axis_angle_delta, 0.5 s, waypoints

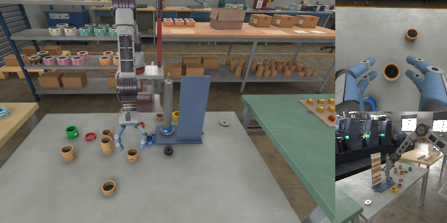R 1062 58 800, 60 5 -79, 7 -100 0, 68, tips 18 -42 146, 18 42 146, -18 42 147, -18 -42 146. Base. Camera 1618 167 1368, -82 6 -57, 5 100 2

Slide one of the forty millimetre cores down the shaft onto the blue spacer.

position: 0.7 -0.1 -3.0; rotation: 0.78 -0.05 0.63 0.1; gripper: 6.6; thumb: 0.0 0.2 0.0; index: 0.0 -0.2 0.0; middle: 0.0 -0.1 0.0; ring: 0.0 0.2 0.0
base: 0.0 0.0 0.0
